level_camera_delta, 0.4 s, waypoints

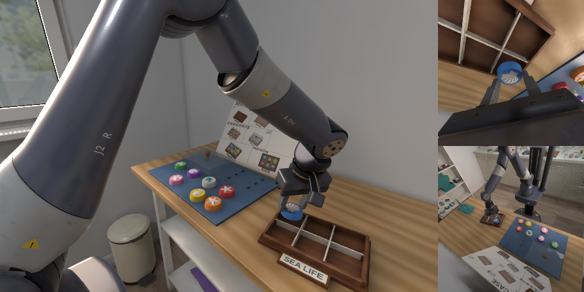R 184 326 446, -4 94 34, -99 0 -13, 49. Base. Camera 388, -1 33 94, 100 3 0

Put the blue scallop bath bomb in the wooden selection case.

R500517500501500500494 B500500500
